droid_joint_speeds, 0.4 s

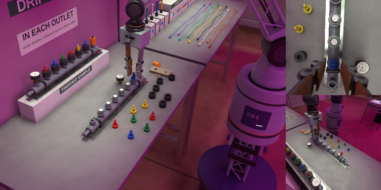R joints 67 33 117 0 30 -62, 285 -614 111, 0 0 -100, -10 -100 0, 38. Torso joints 132. Base. Camera 1437 -3 919, -73 -35 -59, -46 89 4

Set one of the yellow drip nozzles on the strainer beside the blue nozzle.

[-0.16, -0.16, 0.06, 0.00, 0.10, 0.17, 0.76, 0.000, 0.000, 0.000, 0.000]
